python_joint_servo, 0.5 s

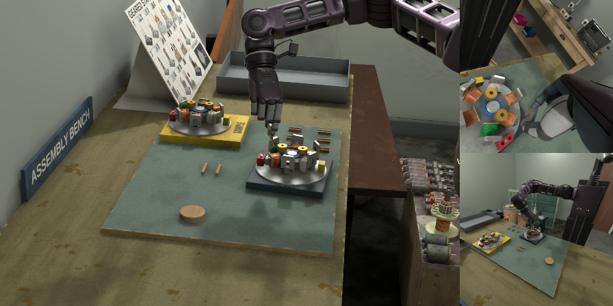R joints 103 55 -117 79 138 -81 -101, 463 -256 128, 0 0 -100, -41 91 0, 12, tips 13 21 104, 14 54 106, 5 38 53, -8 35 48, -18 34 43. Torso joints 673. Base. Camera 245 1136 734, 19 -88 -43, -97 -22 3
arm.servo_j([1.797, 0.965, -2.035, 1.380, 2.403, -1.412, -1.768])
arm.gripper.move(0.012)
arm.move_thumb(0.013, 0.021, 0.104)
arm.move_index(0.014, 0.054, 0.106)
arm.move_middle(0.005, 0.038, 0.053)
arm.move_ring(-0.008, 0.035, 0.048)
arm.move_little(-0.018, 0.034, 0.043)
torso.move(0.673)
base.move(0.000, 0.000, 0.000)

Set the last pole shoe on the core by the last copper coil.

arm.servo_j([1.733, 0.917, -2.084, 1.351, 2.416, -1.357, -1.869])
arm.gripper.move(0.000)
arm.move_thumb(0.014, 0.040, 0.099)
arm.move_index(0.016, 0.037, 0.099)
arm.move_little(-0.018, 0.033, 0.044)
